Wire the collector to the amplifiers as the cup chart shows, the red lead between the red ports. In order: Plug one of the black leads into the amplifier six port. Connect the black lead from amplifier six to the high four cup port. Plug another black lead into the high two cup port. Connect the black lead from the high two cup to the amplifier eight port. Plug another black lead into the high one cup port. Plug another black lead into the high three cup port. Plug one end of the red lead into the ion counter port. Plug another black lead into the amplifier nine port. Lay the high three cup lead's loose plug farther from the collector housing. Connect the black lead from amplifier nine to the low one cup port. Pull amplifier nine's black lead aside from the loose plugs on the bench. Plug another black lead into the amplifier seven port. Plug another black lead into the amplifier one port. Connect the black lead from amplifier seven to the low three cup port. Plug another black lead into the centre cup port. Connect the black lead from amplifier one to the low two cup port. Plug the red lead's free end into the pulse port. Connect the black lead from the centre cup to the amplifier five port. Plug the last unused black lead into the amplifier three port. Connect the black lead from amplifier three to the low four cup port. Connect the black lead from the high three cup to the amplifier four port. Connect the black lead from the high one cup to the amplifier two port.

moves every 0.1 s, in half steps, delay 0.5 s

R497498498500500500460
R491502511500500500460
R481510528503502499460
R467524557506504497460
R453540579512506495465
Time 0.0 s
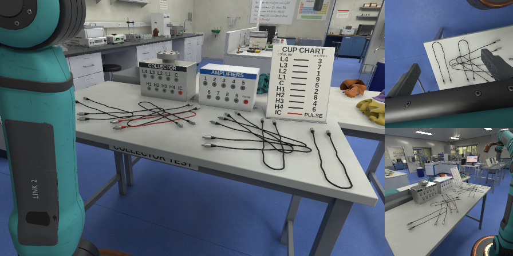C525 R565496355500600500405500531110

R446552596515508495500
R444558604517510494500
R443560608520512493500
R442562607521512492500
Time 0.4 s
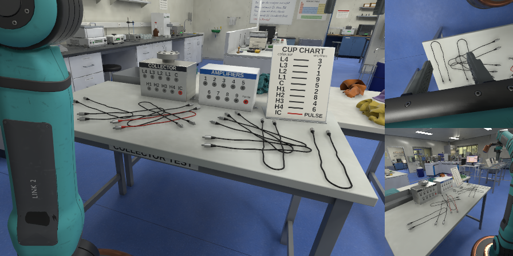C525 R563497358500600500405500532051

R442562607522512490500
R444564606522512490500
R444562606523512488500
R444562606523514488500
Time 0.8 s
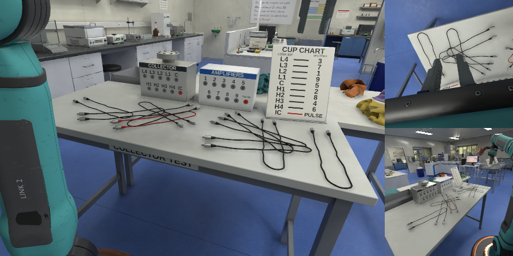C525 R555506375503600508407500536027

R444562606525514489500
R444562606525514489500
R446562608524514486500
R444562606524514486500
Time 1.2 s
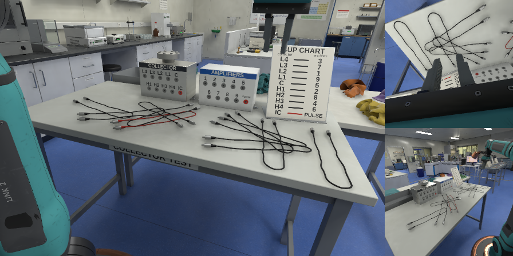C525 R546518394510598520410500543027

R444560606523514485500
R445560605523514485500
R447560606523514485500
R447560606524514484500
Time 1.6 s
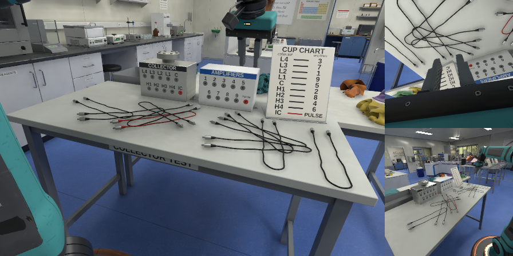C525 R537529412518593531414500551027

R447562606524512484500
R445562605521512484500
R445562605521512484500
R445560605519512483500
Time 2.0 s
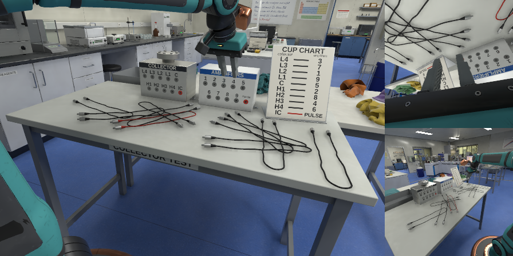C525 R528540431529587540419501558027

R447562606518512485500
R447562606518512485500
R448564604517510487500
R447566601515510486500
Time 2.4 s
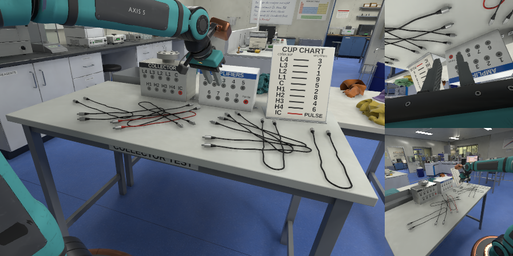C525 R519551449541578547424500565027

R454566594514508488500
R463568583512508488500
R476558560510506492500
R486542536
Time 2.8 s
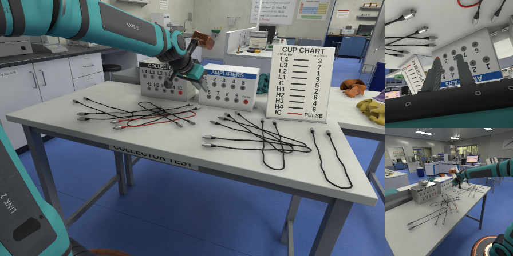C525 R510562468552569551430500571027

R495522516
R498508503
hold
hold
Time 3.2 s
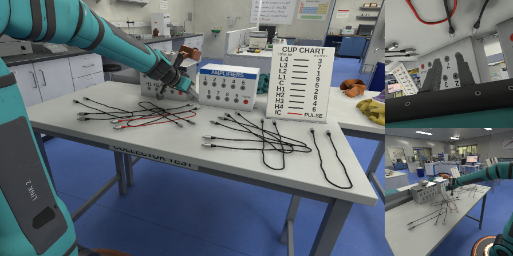C525 R503574484560560553434500575027

hold
hold
hold
R499496497
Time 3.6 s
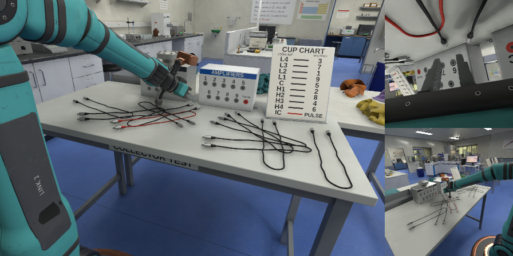C525 R502579487561559553434500575027

hold
R499494497
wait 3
R513514505
R525528512500498500500
R531540518
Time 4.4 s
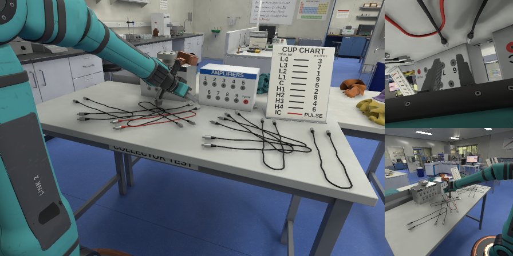C525 R502579487561559553434500575027

R527540518
R519536511
R510530506
R503518502
R500510500
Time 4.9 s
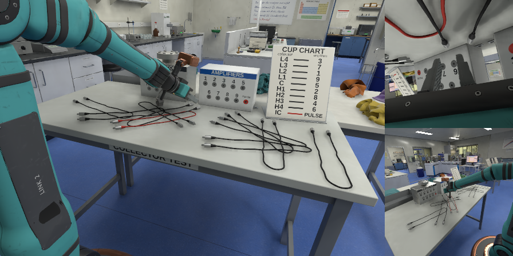C525 R504581488561559553434500575027

hold
hold
hold
R498498499501500498473
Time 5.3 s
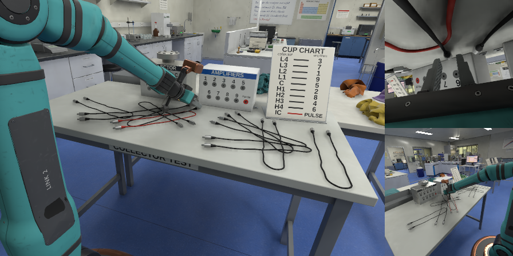C525 R508588491560559554434500575027

hold
hold
R499498497
hold
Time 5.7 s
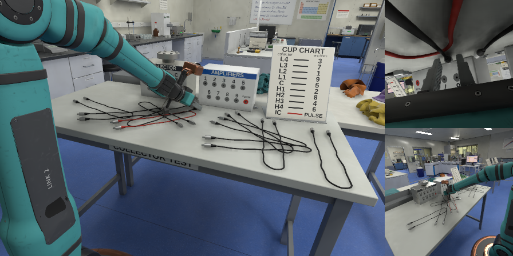C525 R508589491560559554434500575027

hold
hold
hold
hold
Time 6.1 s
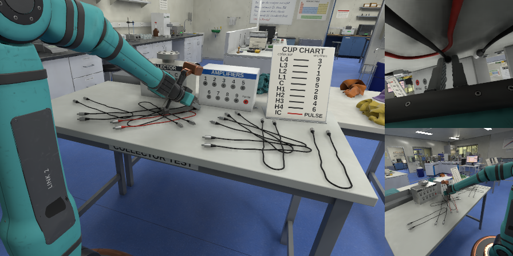C525 R508589491561558554434500575012

R500482500500494500500
R502468501499488502500
R508462502499480502500
R512468503500474500500
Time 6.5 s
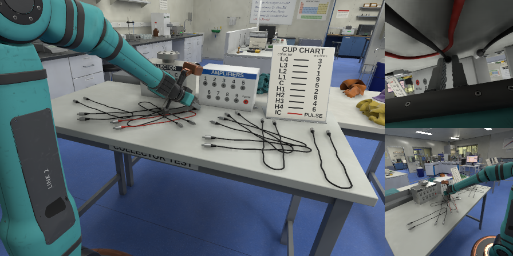C525 R508589491561558554434500575012

R517472503502470501500
R514478504502472501500
R515480502502478501500
R512486503501482498500
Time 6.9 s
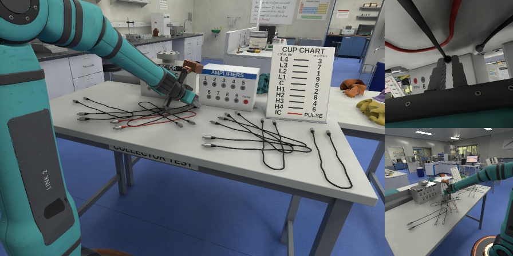C525 R508586491558559556430500572012

R512488503500484500500
R511488502500484500500
R513488501500484500500
R512488500501482498500
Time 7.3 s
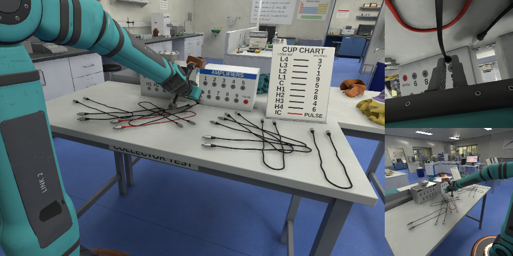C525 R511582492548559565420500559012

R513490501501482498500
R515490506500478500500
R518492513500478500500
R516496516502482501500
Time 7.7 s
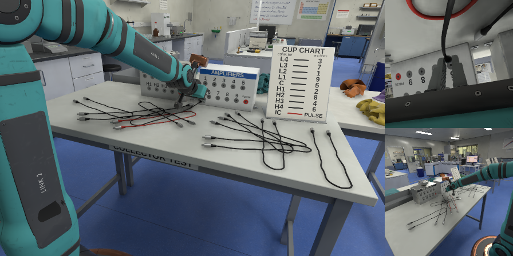C525 R513581493541559569414500551012

R511500516
R504500509
hold
hold
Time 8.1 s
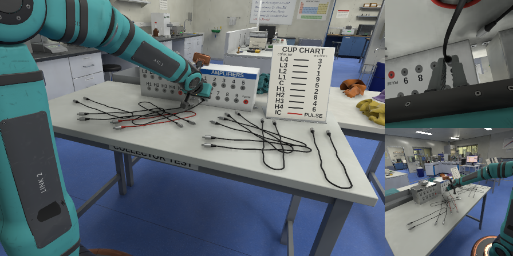C525 R516579493533559573409500541012

R498498499
hold
hold
hold
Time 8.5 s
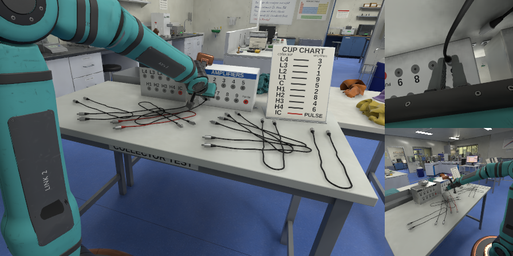C525 R518580496528559576407499536012

hold
hold
R500496507499498497500
R505496515
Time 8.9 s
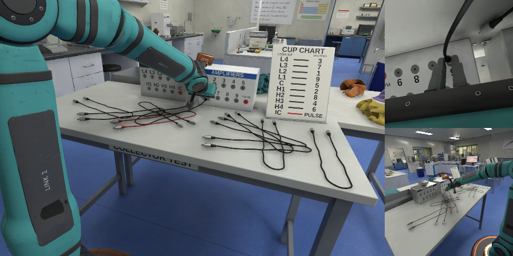C525 R518580496528559576407499536012

R506498522501498498500
R507498523
R506496522
R506494517503500499500
R506494517
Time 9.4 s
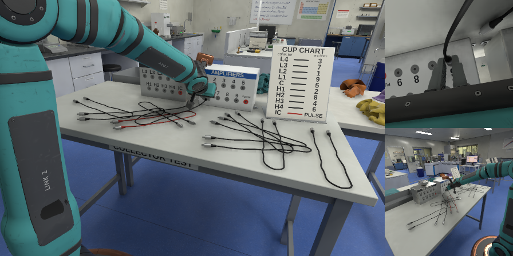C525 R518580496529559576406500535012

R506494517
hold
hold
hold
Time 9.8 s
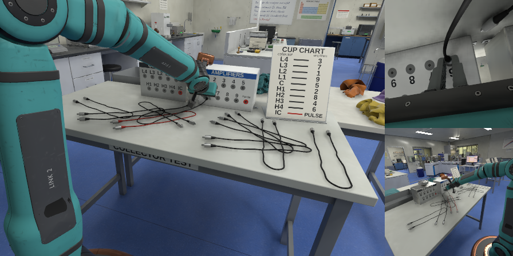C525 R519580500528559576406500535012

hold
R499496502
R498498496504500498500
hold
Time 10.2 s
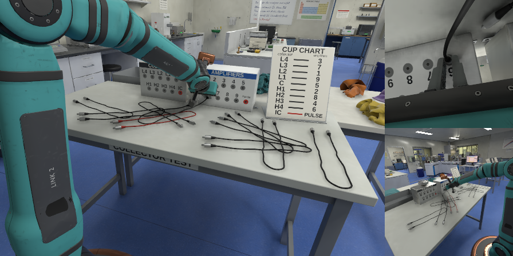C525 R520580502528558576406500535012

hold
hold
hold
hold
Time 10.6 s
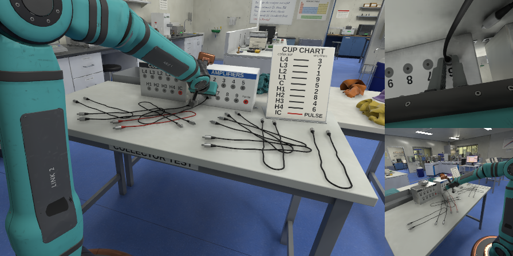C525 R520580502528558576406500535012

R498498496500500500511
hold
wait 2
R499494497
R493484491498502499500
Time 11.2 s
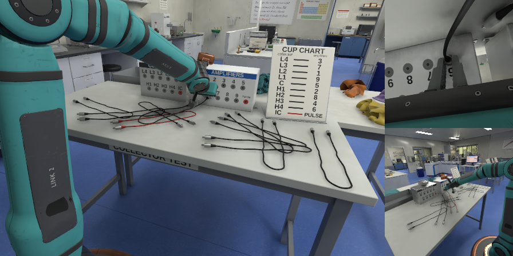C525 R520580502529557577406500535012

R487474483498504499500
R477470480497510501500
R471470478496516502500
R465474481494520503500
R463474483495520501504
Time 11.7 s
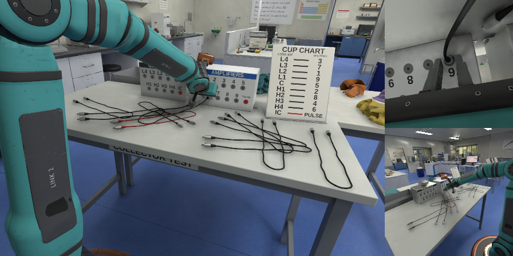C525 R520580501529557577406500535023

R462476485496522502500
R460482488497522501500
R458484492497524501500
R457486494497524501500
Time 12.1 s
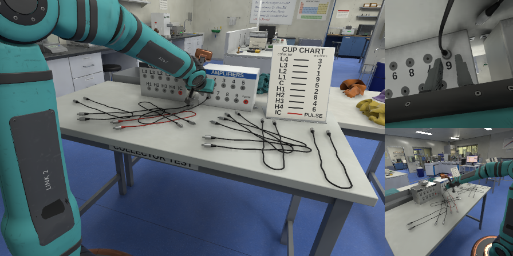C525 R517576498532558574408500539023

R458486496499526502500
R453496498500528500500
R444508500504534498500
R445524503505534496500
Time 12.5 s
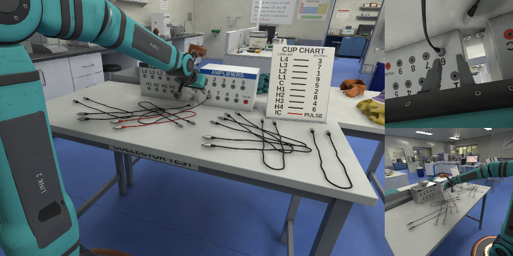C525 R509572496541561567415501552027

R455534506505532496500
R471538506505522496500
R485536505504514498500
R496524502
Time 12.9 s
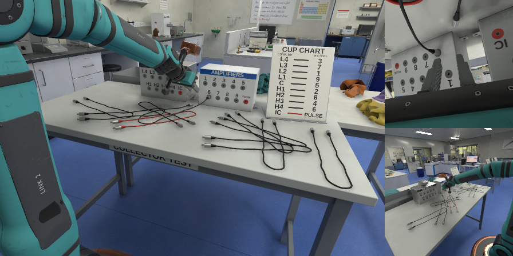C525 R503571495550562560422501563027

hold
hold
hold
hold
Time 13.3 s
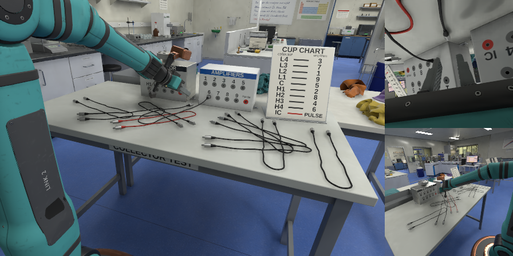C525 R494576496562559552435501576027

R514512508500498500500
R528524516500496500500
R533536522
R528538519
R518534513500498500500
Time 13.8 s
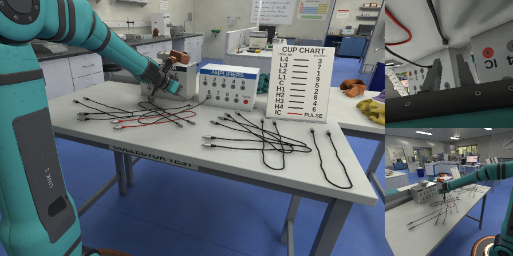C525 R494579497563559551438500578027

R510530506
R503520502
R501510498
hold
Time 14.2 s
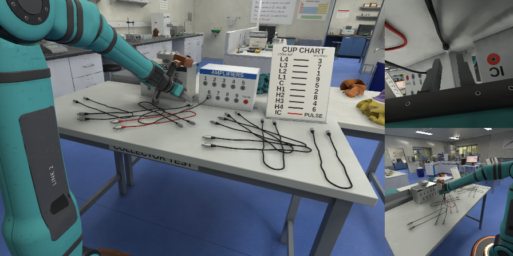C525 R498584500562559552436500577027

hold
hold
R498498499500500500473
hold
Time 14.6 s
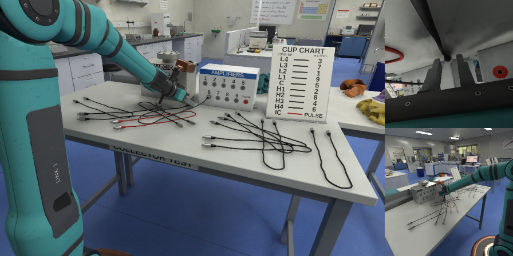C525 R500589501562559552436500577027

hold
hold
hold
hold
R499476497500496500500
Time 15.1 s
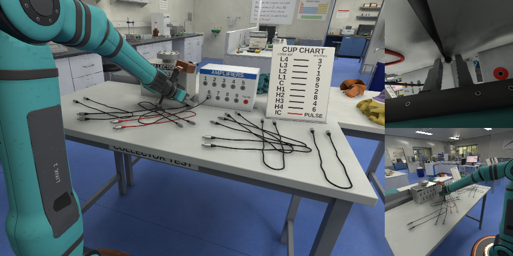C525 R500589501562559552436500577014

R497454498500492500500
R491440499500484500500
R478440501500476500500
R446454510500464500500
R410468519502452501500
R387482526502446501500
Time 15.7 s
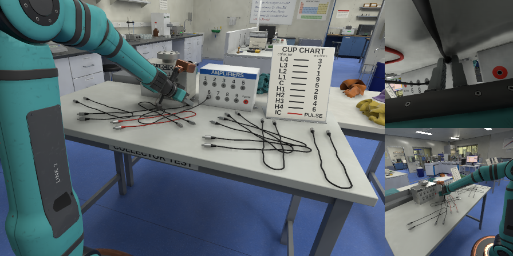C525 R500588501561559552435501576012

R385492530501446503500
R408500530501458503500
R441506530501470503500
R470512527500482500500
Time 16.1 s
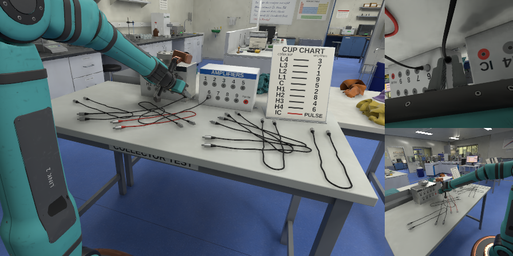C525 R494579502552559561424501565012

R489514523
R498508515500496500500
hold
hold
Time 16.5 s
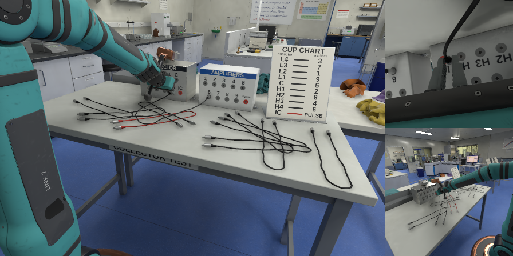C525 R477578508533559574409500540012

R498498499
hold
hold
R501498505
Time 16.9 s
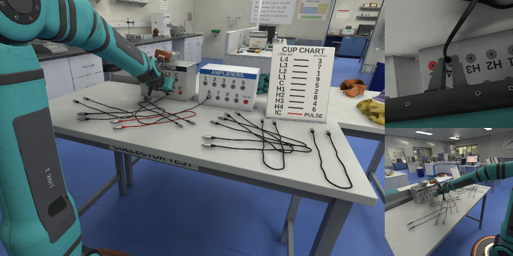C525 R475580512528560575406501535012

R505498515
R507498523
R507496523
R507496520
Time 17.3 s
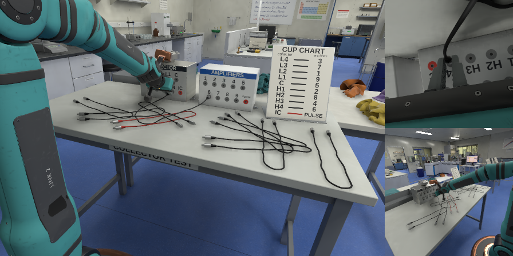C525 R475580512528560575406500535012

R506496517503500499500
R506496517
R507496516
R505496515
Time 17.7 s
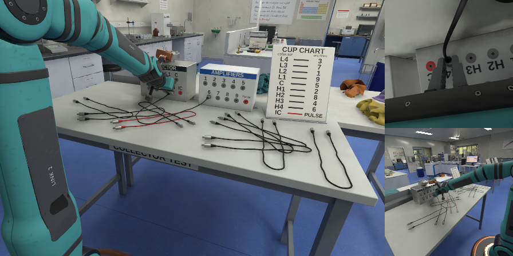C525 R475580515528560575406500535012

hold
R499498502
R499498497500498500500
R498498496
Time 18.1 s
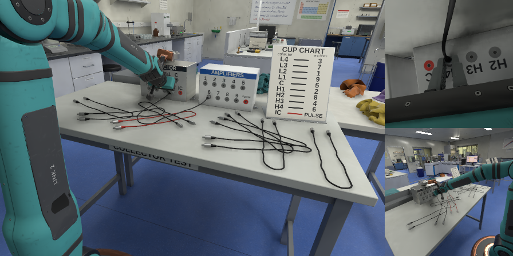C525 R476580517528560575406500535012

hold
hold
hold
R499498497500500500511
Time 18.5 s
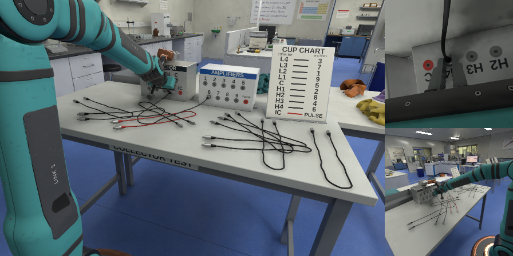C525 R477580517528560575406500535012

hold
hold
hold
R498490492500504500500
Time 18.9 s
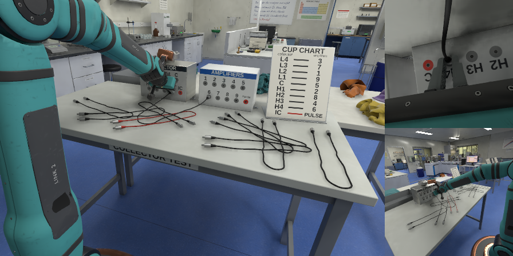C525 R477580517528560575406500534012

R496476479500510500500
R495464465500522500500
R499460455500532500500
R505460452500542500504
R512464444500550500500
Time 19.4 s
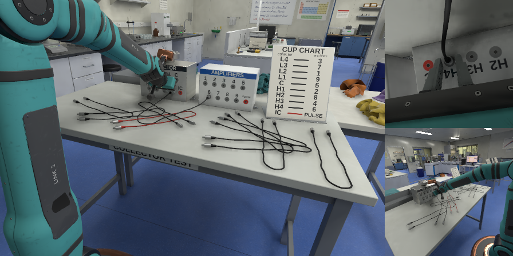C525 R476580517528560575406500534023

R520470435501560498500
R526476425501566498500
R531486423501570498500
R533492424500570500500
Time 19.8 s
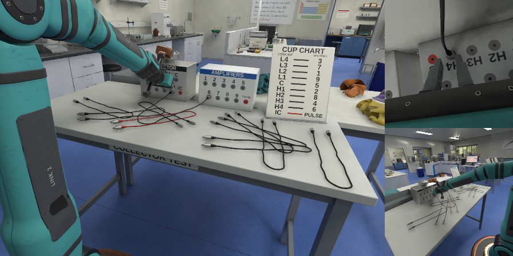C525 R476576512535560572410500544023

R533496424498570499500
R531498423498570499500
R528500424498570499500
R527500423498572499500
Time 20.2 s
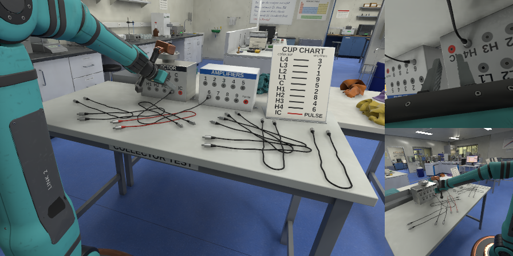C525 R479571502557560557429500571027

R525500422498572499500
R525500422497572501500
R524500419497570501500
R524502419497570501500
